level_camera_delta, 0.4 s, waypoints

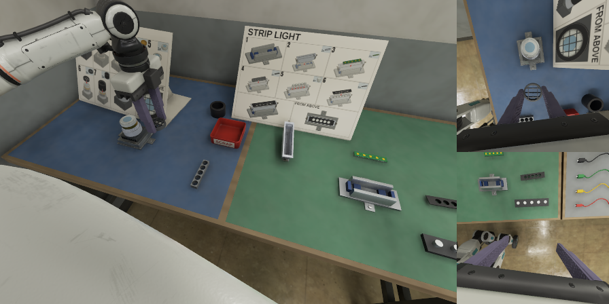R 503 240 -25, 0 100 0, 88 0 -47, 128. L -208 384 435, 0 100 0, 29 0 96, 47. Base. Head 28 50. Camera 496, 0 77 64, 100 0 0

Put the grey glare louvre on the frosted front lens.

R500500500500500500500 L412491535501487500491 B500500500
